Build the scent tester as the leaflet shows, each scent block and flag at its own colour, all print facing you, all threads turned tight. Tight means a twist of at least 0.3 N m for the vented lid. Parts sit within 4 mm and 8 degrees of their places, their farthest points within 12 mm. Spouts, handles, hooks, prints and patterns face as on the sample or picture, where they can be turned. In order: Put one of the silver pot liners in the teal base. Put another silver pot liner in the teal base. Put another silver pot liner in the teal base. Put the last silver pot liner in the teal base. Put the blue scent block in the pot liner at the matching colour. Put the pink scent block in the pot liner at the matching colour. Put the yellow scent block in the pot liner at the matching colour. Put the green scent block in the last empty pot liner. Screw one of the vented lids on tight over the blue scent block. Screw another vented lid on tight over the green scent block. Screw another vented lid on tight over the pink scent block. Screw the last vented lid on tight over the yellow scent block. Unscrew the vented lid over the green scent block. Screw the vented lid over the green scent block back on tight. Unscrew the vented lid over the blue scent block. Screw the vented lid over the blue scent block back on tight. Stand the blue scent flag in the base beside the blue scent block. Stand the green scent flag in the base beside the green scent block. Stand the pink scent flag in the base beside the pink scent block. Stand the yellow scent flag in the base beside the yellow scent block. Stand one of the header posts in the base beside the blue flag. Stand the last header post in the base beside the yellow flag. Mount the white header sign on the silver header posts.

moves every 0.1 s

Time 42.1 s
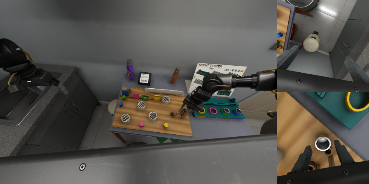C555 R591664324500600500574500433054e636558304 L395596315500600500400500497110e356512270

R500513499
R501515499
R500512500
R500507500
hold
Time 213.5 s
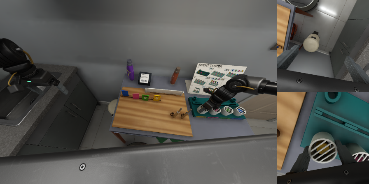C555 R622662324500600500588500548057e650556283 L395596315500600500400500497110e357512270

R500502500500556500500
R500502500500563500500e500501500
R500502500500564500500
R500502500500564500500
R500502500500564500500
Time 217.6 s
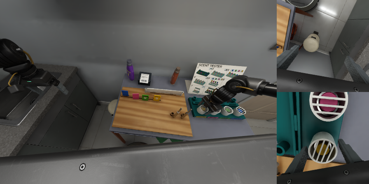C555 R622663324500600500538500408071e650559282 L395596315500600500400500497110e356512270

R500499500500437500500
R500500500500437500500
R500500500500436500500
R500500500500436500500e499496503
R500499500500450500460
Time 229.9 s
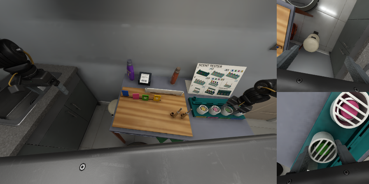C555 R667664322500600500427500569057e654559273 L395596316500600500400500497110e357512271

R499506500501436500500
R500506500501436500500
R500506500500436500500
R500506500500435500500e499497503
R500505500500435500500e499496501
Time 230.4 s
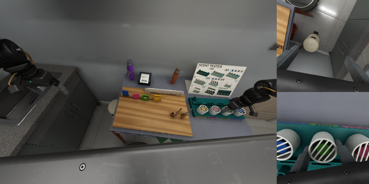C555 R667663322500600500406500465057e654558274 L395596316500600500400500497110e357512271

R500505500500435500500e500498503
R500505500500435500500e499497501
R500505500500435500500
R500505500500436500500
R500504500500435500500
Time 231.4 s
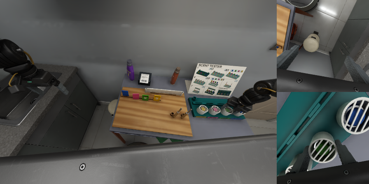C555 R667663321500600500586500449057e654556275 L395596315500600500400500497110e357512271

R500503500500435500500
R500503500500435500500
R500503500500435500500e500503498
R500503500500435500500
R500503500500436500500
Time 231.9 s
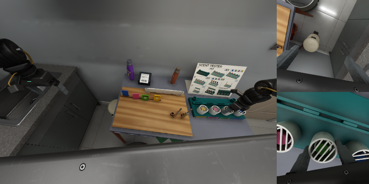C555 R667663321500600500584500555057e654556274 L395596315500600500400500497110e357512271

R499502500500435500500
R499502500500439500500
R499502500500460500500
hold
hold
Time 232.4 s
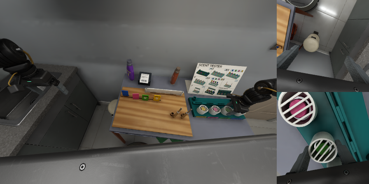C555 R667663321500600500530500595057e654555274 L395596315500600500400500497110e357512271

R499502500500499500500
hold
hold
R499502500500500500514
hold
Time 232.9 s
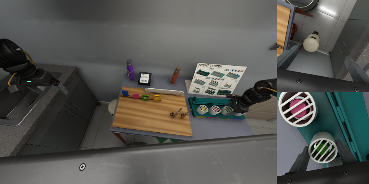C555 R667663321500600500530500596068e654555274 L395596315500600500400500497110e357512270

hold
hold
R500500500501513500500
R500500500500537500500
R500500500500556500500
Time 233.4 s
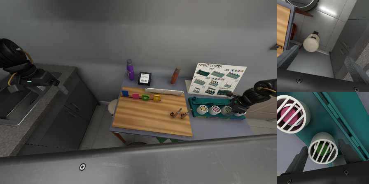C555 R667663321500600500559500581071e654556274 L395596315500600500400500497110e357512270

R500500500500563500500
R500500499500563500500e501501499
R500500500500564500500
R500499501500563500500
R500500499500563500500
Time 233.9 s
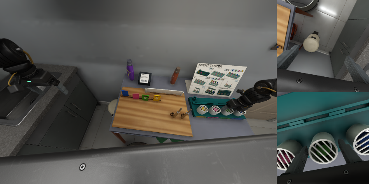C555 R667663321500600500599500483071e654557273 L395596315500600500400500497110e357512270

R500500499500563500500
R500500500500564500500
R500499501500563500500
R500500500500564500500e500500501
R500500499500564500500
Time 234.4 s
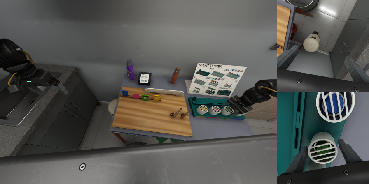C555 R667663321500600500528500404071e654558272 L395596315500600500400500497110e356512270

R500500500500564500500
R500500499500564500500
R500500500500563500500
R500500500500564500500
R500500500500564501500
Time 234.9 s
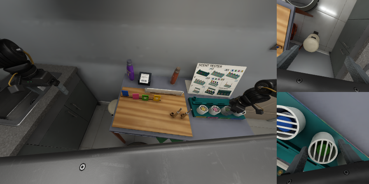C555 R667663321500600500425500434071e654560272 L395596315500600500400500497110e356512270

R499499500500563501500
R500499500500563500500e500499500
R500500500500564500500
R500500500500563500500
R499500500500550500460
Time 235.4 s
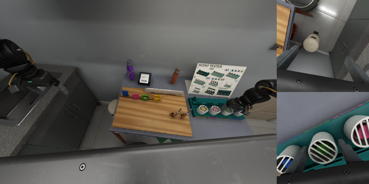C555 R667664321500600500407500537071e654560271 L395596315500600500400500497110e356512270

R500500500500527500460
R500500500500508500460
R499500500500500500460
R499500500500499501490
R499500500500499500490
R499500500500486500490
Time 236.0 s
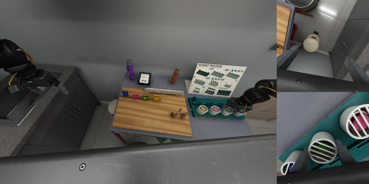C555 R667663321500600500412500548057e654561271 L395596315500600500400500497110e356512270

R499501500500463500500
R499501500500445500500
R500501500500438500500
R500501500500436500500
R500501500500435500500e500496503
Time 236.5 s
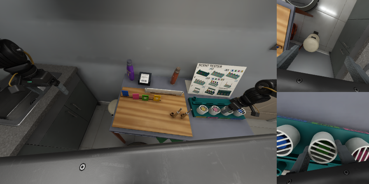C555 R667663321500600500411500454057e654560271 L395596315500600500400500497110e357512271

R500501500500435500500
R500501500500436500500
R500501500500436500500
R500501500500435500500
R500501500500436500500
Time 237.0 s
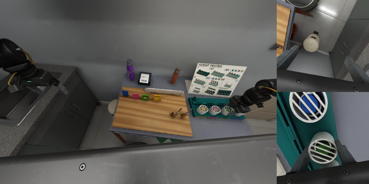C555 R667663321500600500503500400057e654559272 L395596315500600500400500497110e357512270

R500501500500437500500
R500501500500436500500e499496502
R500501500501436500500
R500501500501436500500
R500501500501435500500
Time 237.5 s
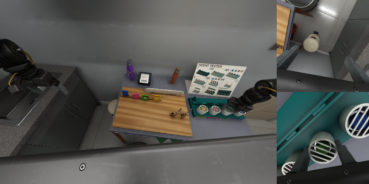C555 R667663321500600500591500459057e654557273 L395596315500600500400500497110e357512270

R500501500501437500500
R500501500501437500500e500495501
R500501500501437500500
R500501500501436500500
R499501500501436500500
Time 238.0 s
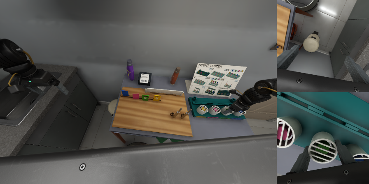C555 R667663321500600500577500564057e654556274 L395596315500600500400500497110e357512270

R499501500501436500500
R499501500501449500500
R499501500501473500500
hold
hold
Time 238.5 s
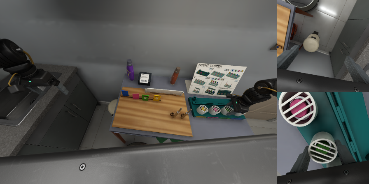C555 R667663321500600500529500596057e654555274 L395596315500600500400500497110e356512270

hold
R499501500501500500514
hold
hold
hold
R501500500500514500500
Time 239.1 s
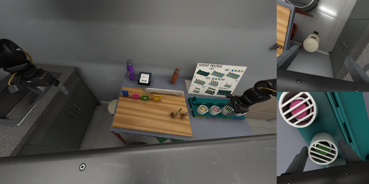C555 R667663321500600500530500595071e654555274 L395596315500600500400500497110e357512270

R501500500500538501500
R500500500500556501500
R500500499500563500500e501500500
R500500500500564500500
R500499501500564500500
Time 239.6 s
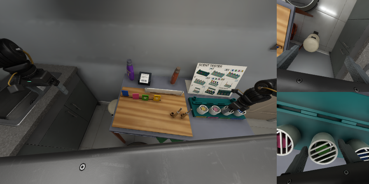C555 R667663321500600500596500528071e654556274 L395596315500600500400500497110e356512270

R500499499500564500500
R500500500500564500500
R500500500500563500500
R500500500500563500500
R500500500500564500500
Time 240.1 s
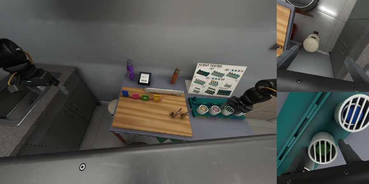C555 R667663321500600500567500426071e654557272 L395596315500600500400500497110e356512270

R500500500500564500500
R500500500500564500500e500500501
R500500500500564500500
R499499501500564501500
R500500499500565501500
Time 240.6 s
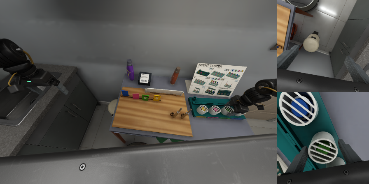C555 R667663321500600500462500408071e654558272 L395596315500600500400500497110e356512270

R500500500500564500500
R500500500500563500500
R500499500500563500500
R500499499500563500500
R500500500500563501500e500500501
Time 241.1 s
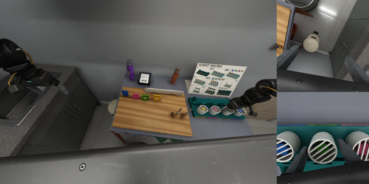C555 R667663321500600500400500494071e654560271 L395596315500600500400500497110e356512270

R500500500500564501500
R500500500500550500460
R500500500500526500460
R500500500500508500460
R500499500500501500460
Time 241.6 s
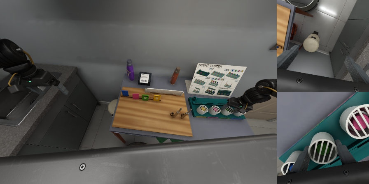C555 R667663321500600500413500549057e654560271 L395596315500600500400500497110e357512270

R500499500500499500490
R500499500500499500490
R500500500500486500490
R500500500500463500500
R500500500500444500500
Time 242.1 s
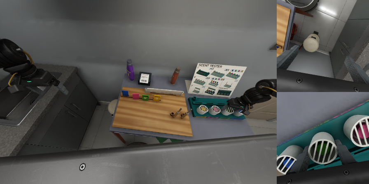C555 R667663321500600500402500518057e654560271 L395596315500600500400500497110e357512270

R500500500500438500500
R500500500500436500500
R500501500500436500500e500497504
R499501500500436500500
R499500500500436500500
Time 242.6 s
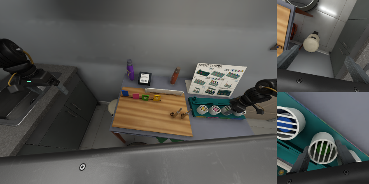C555 R667663321500600500440500420057e654559272 L395596315500600500400500497110e357512270

R499501500500437500500
R499501500500436500500
R499501500500435500500
R499501500500437500500
R499501500501437500500e500494501
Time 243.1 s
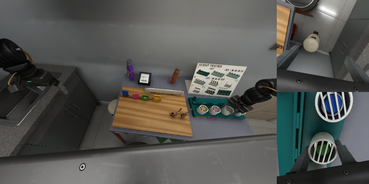C555 R667662321500600500546500411057e654558272 L395596315500600500400500497110e357512270

R499501500501436500500
R499501500501436500500
R499501500501436500500
R499501500501437500500
R499501500501437500500
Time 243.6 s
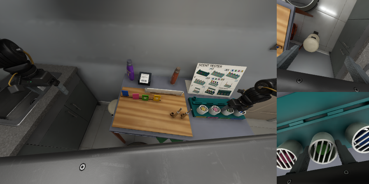C555 R667663321500600500600500503057e654557273 L395596315500600500400500497110e356512270

R500501500501435500500
R500501500501436500500
R500501500501437500500
R500501500501437500500e501495503
R500501500501449500500
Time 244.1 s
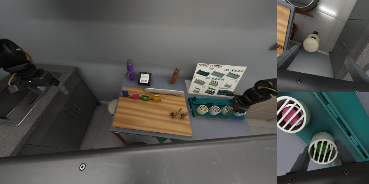C555 R667662321500600500542500591057e654555274 L395596315500600500400500497110e357512271

R500501500501474500500
hold
hold
hold
R500501500500500500514
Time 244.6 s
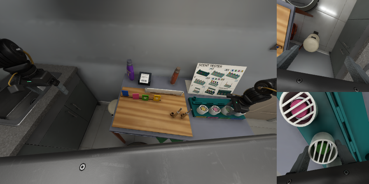C555 R667662321500600500529500596057e654554274 L395596315500600500400500497110e357512270

hold
hold
hold
R500499500501514500500
R500499500501536500500
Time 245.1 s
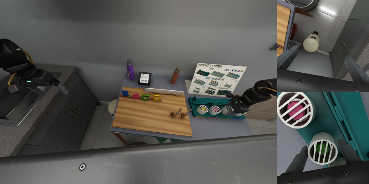C555 R667662321500600500541500591071e654555274 L395596315500600500400500497110e356512270

R500500500500554501500
R500500499500560501500
R500500500500561500500
R500500500500562500500
R500500500500562500500
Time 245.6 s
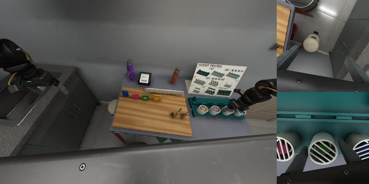C555 R667663321500600500600500509071e654556273 L395596315500600500400500497110e356512270

R500500499500562500500
R499499500500561500500
R499500500500561500500e500499501
R500500500500562500500
R500500501500561500500
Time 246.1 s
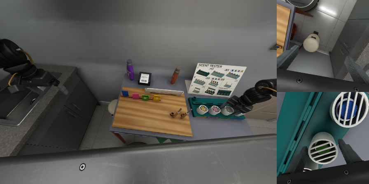C555 R667663321500600500555500416071e654557272 L395596315500600500400500497110e356512270

R500500500500562501500
R500500500500561501500
R500499499500561500500
R500499500500562500500
R500500500500562500500
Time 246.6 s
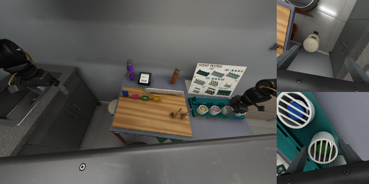C555 R667662321500600501452500412071e654559271 L395596315500600500400500497110e356512270

R500500499500561500500
R500500499500562500500
R500500500500562501500e500499501
R500500500500549501460
R500499501500526500460
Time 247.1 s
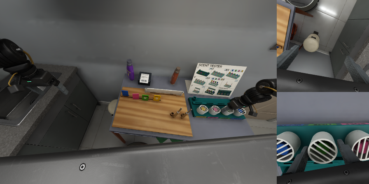C555 R667662321500600501401500489060e654559271 L395596315500600500400500497110e356512270

R500500499499508500460
R500500499500501500490
R500500499500486500490
R500500500499463500490
R500500500500445500500
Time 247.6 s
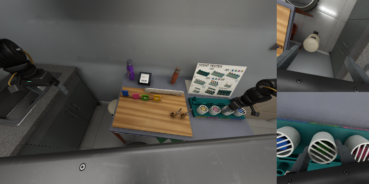C555 R667662321500600500408500461057e654559271 L395596315500600500400500497110e357512270

R500500500500439500500
R500500500500437499500
R500500500500438499500
R500500500500438499500
R500500500500438499500
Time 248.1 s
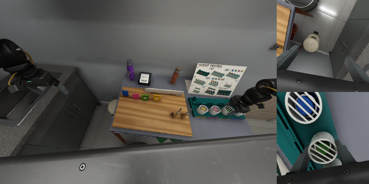C555 R667662321499600500494500400057e654559272 L395596315500600500400500497110e356512270

R500500500500438499500e500496503
R500500500501438499500
R500499500501437499500
R500499500501438499500
R500499501501437500500
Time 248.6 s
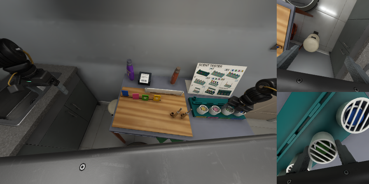C555 R667662321500600500586500449057e654557272 L395596315500600500400500497110e356512270

R500499501501438500500
R500498500501440500500e501495502
R500496500501443500500
R500492501500445500500
R500487500500446499500
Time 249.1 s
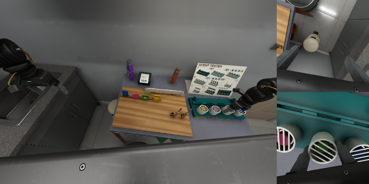C555 R667660321500600500588500547057e654555272 L395596315500600500400500497110e356512270

R500483500500449500500
R500480499500452500500
R500481499500458500500
R500484500500465500500
R500490500500477500500
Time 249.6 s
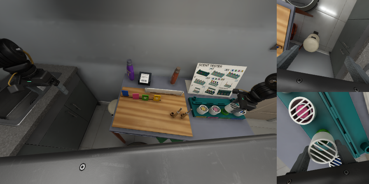C555 R667651321500600501534500594057e656552269 L395596315500600500400500497110e357512270

R500496501500489500500
hold
hold
hold
R500507499500499500500
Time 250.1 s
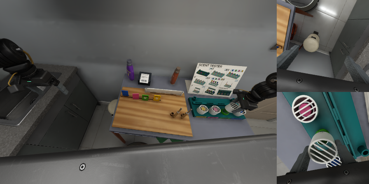C555 R667651321500600500529500596057e656552268 L395596315500600500400500497110e356512270

R500515499
R500522499500499500500
R500523500
R500518500
R500510500
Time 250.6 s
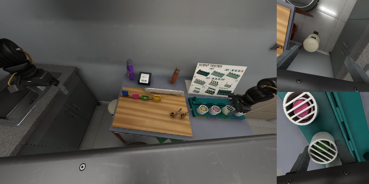C555 R667661321500600500528500596057e654555272 L395596315500600500400500497110e356512270

R500506499
R500505499
R500504500
hold
hold
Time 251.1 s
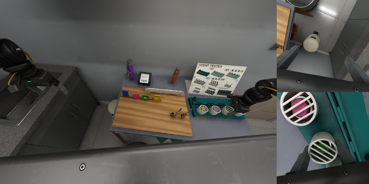C555 R667662321500600500528500596057e654556274 L395596315500600500400500497110e357512270

hold
R500502500500524500500e499497501
R500502500500548500500
R500502500501562500500
R500502500501563500500
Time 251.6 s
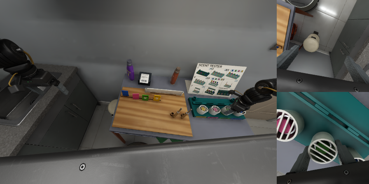C555 R667662321500600500580500561057e654556274 L395596315500600500400500497110e357512271

R500502500500563500500
R500502500500564500500
R500502500500563500500
R500502500500563500500
R500502500500563500500
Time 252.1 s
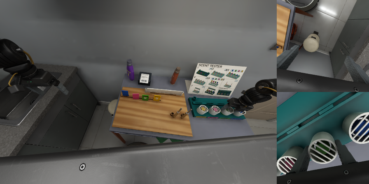C555 R667662321500600500590500456057e654557272 L395596315500600500400500497110e357512271

R500502500500562500500
R500502500500562500500
R500502500500562500500e500501500
R500502500500564500500
R500502500500563500500
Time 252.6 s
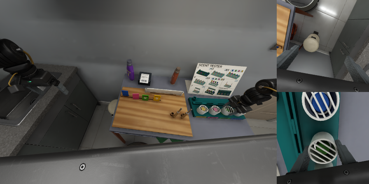C555 R667662321500600500502500400057e654558272 L395596315500600500400500497110e357512270

R500502500500564500500
R500502500500563500500
R500502500500562500500
R500502500500562500500e500501501
R500502500500564500500
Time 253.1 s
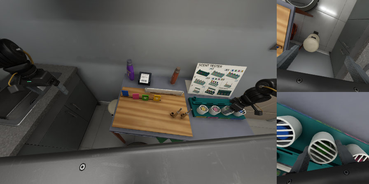C555 R667662321500600500412500453057e654559272 L395596315500600500400500497110e357512270

R500502500500563500500
R500502500500562500500
R500502500500562500500
R500502500500563500500
R500502500500564500500
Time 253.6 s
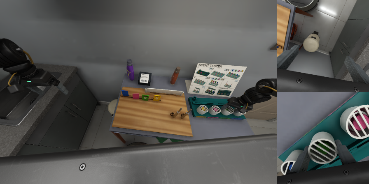C555 R667662321500600500418500557057e654561271 L395596315500600500400500497110e357512270

R500502499500563500500e500499500
R500502499500559500500
R500502500500538500500
R500502500500516500500
hold
